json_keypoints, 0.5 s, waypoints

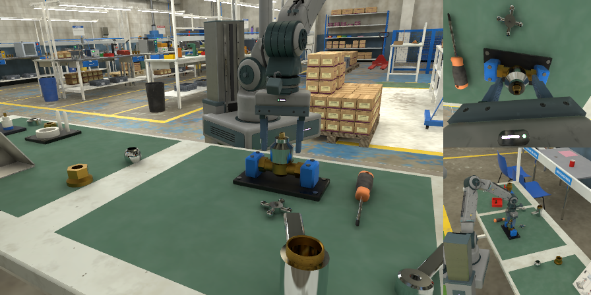R 459 -255 94, -1 0 -100, -76 -65 1, 63. Base. Camera 965 -730 325, -80 50 -32, 54 84 -4
{"arm": {"points": [459.5, -254.2, 214.0, 490.2, -227.7, 93.6, 427.1, -281.8, 94.3]}, "base": [0.0, 0.0, 0.000]}

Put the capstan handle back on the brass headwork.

{"arm": {"points": [481.9, -280.3, 283.3, 484.6, -239.2, 163.1, 479.7, -322.2, 163.4]}, "base": [-0.2, 0.0, 0.000]}
